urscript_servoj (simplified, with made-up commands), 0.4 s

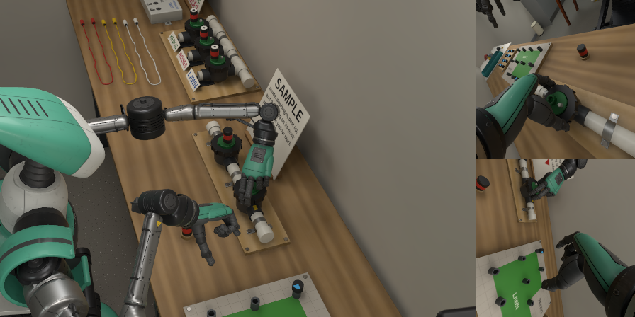R joints 117 76 -61 131 82 -87 5, 470 -251 246, 32 -39 -87, 77 64 0, 56, tips 15 -2 124, 15 95 125, 6 43 74, -10 40 66, -21 39 59. L joints 108 4 -77 27 116 -102 -95, 627 37 88, 1 0 -100, 56 83 0, 83, tips 14 3 125, 23 -93 126, 5 -96 125, -10 -42 56, -22 -42 51. Torso joints 131. Base. Camera 230 -1069 1317, 22 69 -69, 96 -28 3
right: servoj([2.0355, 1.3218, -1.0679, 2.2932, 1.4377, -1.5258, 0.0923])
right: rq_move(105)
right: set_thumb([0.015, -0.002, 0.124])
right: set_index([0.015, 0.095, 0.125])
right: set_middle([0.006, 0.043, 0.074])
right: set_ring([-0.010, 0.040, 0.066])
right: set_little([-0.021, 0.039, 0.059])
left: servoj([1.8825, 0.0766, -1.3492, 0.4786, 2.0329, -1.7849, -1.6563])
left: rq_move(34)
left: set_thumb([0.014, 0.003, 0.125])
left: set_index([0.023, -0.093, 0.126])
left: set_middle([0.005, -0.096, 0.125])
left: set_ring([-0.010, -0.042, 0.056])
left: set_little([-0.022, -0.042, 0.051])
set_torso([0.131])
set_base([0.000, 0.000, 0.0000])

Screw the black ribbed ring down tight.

right: servoj([2.0357, 1.3224, -1.0674, 2.2943, 1.4383, -1.5259, 0.0930])
right: rq_move(103)
right: set_middle([0.006, 0.044, 0.073])
left: servoj([1.8899, 0.0772, -1.3483, 0.4787, 2.0307, -1.7909, -1.6477])
left: rq_move(26)
left: set_thumb([0.014, 0.005, 0.125])
left: set_index([0.023, -0.095, 0.126])
left: set_middle([0.005, -0.097, 0.125])
set_base([0.000, 0.000, -0.0002])
